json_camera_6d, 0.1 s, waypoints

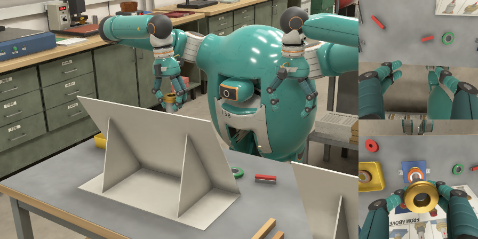R -25 -46 1413, 13 95 29, 81 7 -58, 28, tips 0 -23 144, 12 23 146, -12 22 146. L 302 -30 1259, 5 94 35, -81 -17 56, 68, tips 0 43 146, 12 -42 146, -12 -42 146. Base. Camera 637, -5 -93 -35
{"right": {"position": [-0.025, -0.046, 1.413], "rotation": [0.575, -0.311, 0.757, 0.809, 0.072, -0.584], "gripper": 0.028, "thumb": [0.000, -0.023, 0.144], "index": [0.012, 0.023, 0.146], "middle": [-0.012, 0.022, 0.146]}, "left": {"position": [0.302, -0.030, 1.259], "rotation": [-0.578, 0.312, -0.754, -0.814, -0.166, 0.556], "gripper": 0.068, "thumb": [0.000, 0.043, 0.146], "index": [0.012, -0.042, 0.146], "middle": [-0.012, -0.042, 0.146]}, "base": [0.000, 0.000, 0.000]}

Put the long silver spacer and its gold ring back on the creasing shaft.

{"right": {"position": [-0.026, -0.015, 1.425], "rotation": [0.584, -0.310, 0.750, 0.801, 0.072, -0.594], "gripper": 0.014, "thumb": [0.000, 0.007, 0.130], "index": [0.012, -0.001, 0.136], "middle": [-0.012, -0.001, 0.137]}, "left": {"position": [0.302, -0.030, 1.259], "rotation": [-0.572, 0.315, -0.758, -0.819, -0.166, 0.549], "gripper": 0.068, "thumb": [0.000, 0.043, 0.146], "index": [0.012, -0.043, 0.146], "middle": [-0.012, -0.042, 0.146]}, "base": [-0.001, 0.000, 0.000]}
